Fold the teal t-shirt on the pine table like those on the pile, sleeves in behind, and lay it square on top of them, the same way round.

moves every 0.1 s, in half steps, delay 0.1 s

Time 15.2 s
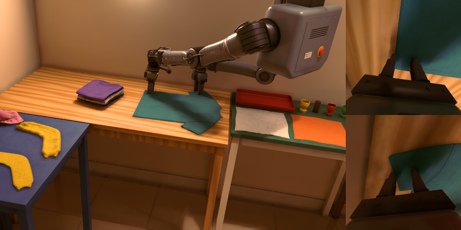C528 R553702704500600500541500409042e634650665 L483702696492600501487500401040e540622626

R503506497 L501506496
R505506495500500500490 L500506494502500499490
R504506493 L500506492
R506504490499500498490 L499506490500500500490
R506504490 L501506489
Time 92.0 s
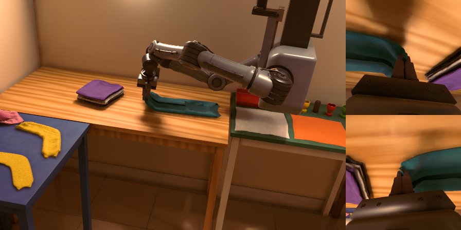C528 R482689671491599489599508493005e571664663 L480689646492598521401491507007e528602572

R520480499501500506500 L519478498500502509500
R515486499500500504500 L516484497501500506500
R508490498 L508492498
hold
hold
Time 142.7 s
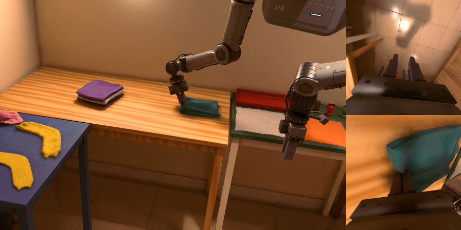C528 R531701654536590477592461492008e571611619 L609655485500600500488500401030e661551446

hold
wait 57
R499492498499500503500
R497480499501500506500
R497470499501500511500
R496464502500500513500
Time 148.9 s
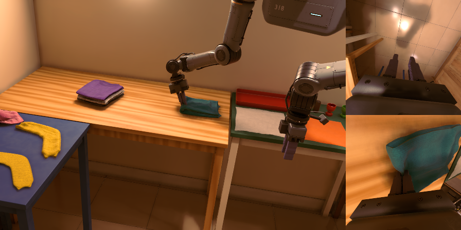C528 R531699654534591477593463492007e571612617 L609655485500600500488500401030e661551446

R496460500500500513500
R494454501503500514500
R494450501501500515500
R492448502502500517500
R483446502502500517500
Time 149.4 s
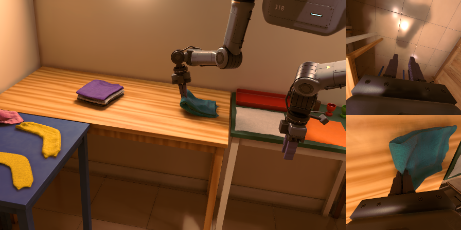C528 R530687654521595478597477492007e569613604 L609655485500600500488500401030e661551446

R477444503502500517500
R467442505501500520500e454488461
R461444506501500520500e461486466
R456444506503500519500e466488472
R453444508503500519500e466488477
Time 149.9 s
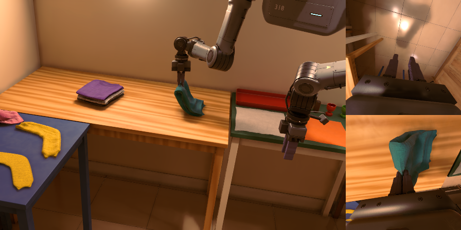C528 R523671655503598480599495491007e558610591 L609655485500600500488500401030e661551446

R453446508501504515500e464488487
R455450509500510509500e464488495
R456452511501514506500e466490504
R454456512502514504500e470492508
R454458512501514502500
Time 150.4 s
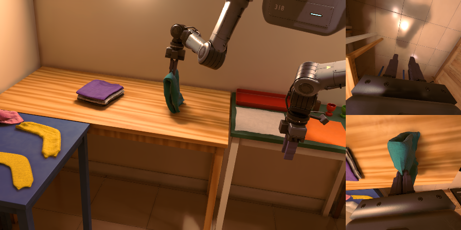C528 R510656657490598482599507485007e548606588 L609655485500600500488500401030e661551446

R457462512500514504500
R458466514500512504500
R460468513501510502500
R464472513501510502500
R468478512502510504500
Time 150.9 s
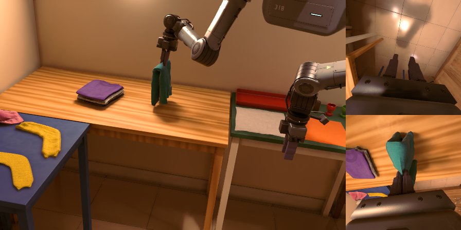C528 R498646661485598484596510473007e542604592 L609655485500600500488500401030e661551446

R471482510502508504500
R477486507499506503500
R487490504
hold
hold
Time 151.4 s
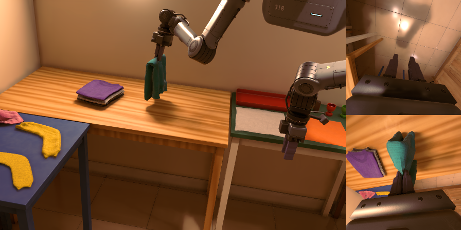C528 R491641663482597485594512467007e539604595 L609655485500600500488500401030e661551446

hold
hold
hold
hold
hold
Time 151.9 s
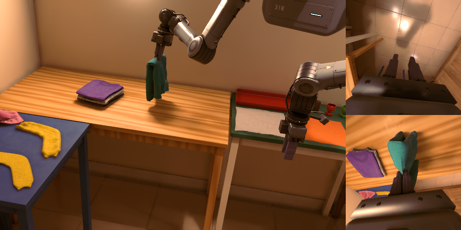C528 R491641663482597485594512467007e539604595 L609655485500600500488500401030e661551446

hold
hold
hold
hold
hold
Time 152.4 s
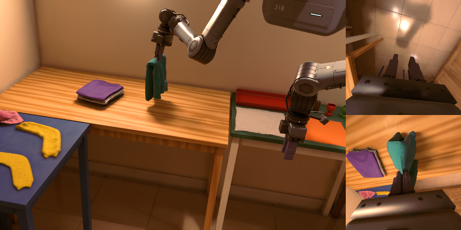C528 R491641663482597485594512467007e539604595 L609655485500600500488500401030e661551446

hold
hold
hold
hold
hold
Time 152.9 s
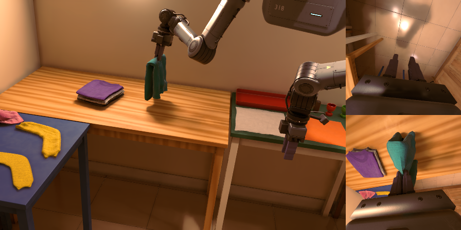C528 R491641663482597485594512467007e539604595 L609655485500600500488500401030e661551446

hold
hold
hold
hold
hold
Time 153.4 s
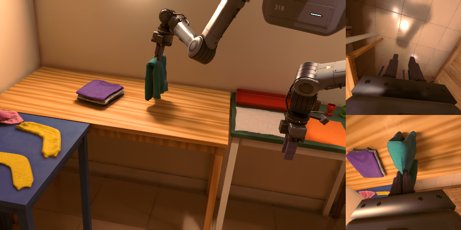C528 R491641663482597485594512467007e539604595 L609655485500600500488500401030e661551446

hold
hold
hold
hold
hold
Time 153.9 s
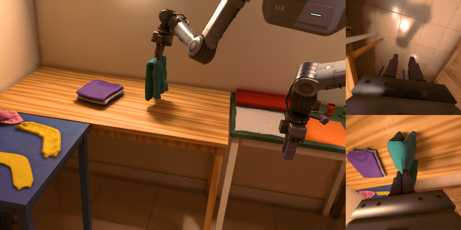C528 R491641663482597485594512467007e539604595 L609655485500600500488500401030e661551446

R495496503500506500500
R488494508499512498500
R484490513499514498500
R482488513500516500500
R478488513500520500500
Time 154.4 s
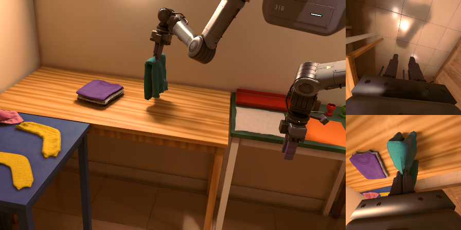C528 R489640665482597486591511461007e539604597 L609655485500600500488500401030e661551446

R477488516499522498500
R473484518499524498500
R471484519497526499500
R468486521497528499500
R464486522499530498500
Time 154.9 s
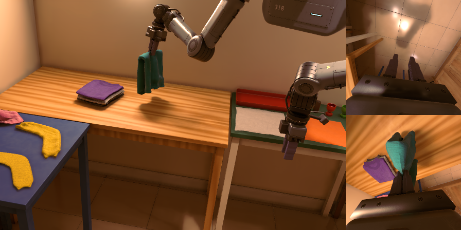C528 R483637669480597489581510442007e538604603 L609655485500600500488500401030e661551446

R464486522499532498500
R462486523499532498500
R460488522497532499500
R458490523497534499500
R456492524499534498500
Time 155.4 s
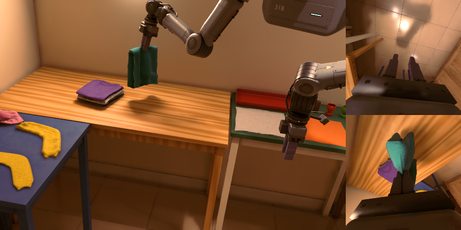C528 R472633676479598493560507420007e537603612 L609655485500600500488500401030e661551446

R456494524499534498500
R454494525497534499500
R453496523497534499500
R451498522498534501500
R451500522498534501500
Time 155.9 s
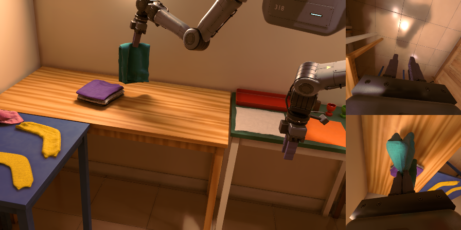C528 R460631682480598498531504405007e534600624 L609655485500600500488500401030e661551446

R451500522498534501500
R451500522498532501500
R452502520498530501500
R453502519498530501500
R455502518498528501500
